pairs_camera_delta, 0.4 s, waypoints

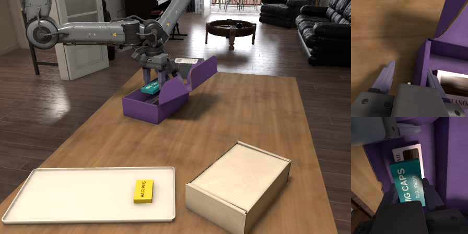R -81 -125 1222, 1 89 46, 87 21 -44, 53. L 12 -121 1349, 51 85 13, -48 41 -78, 62. Base. Camera 552, -1 -89 -46

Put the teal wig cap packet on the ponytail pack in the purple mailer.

R: position x=+4 y=+52 z=+24 rotation rx=+0.0 ry=+0.0 rz=-0.1 grip=-2 | L: position x=+0 y=+0 z=+0 rotation rx=+0.0 ry=+0.1 rz=+0.0
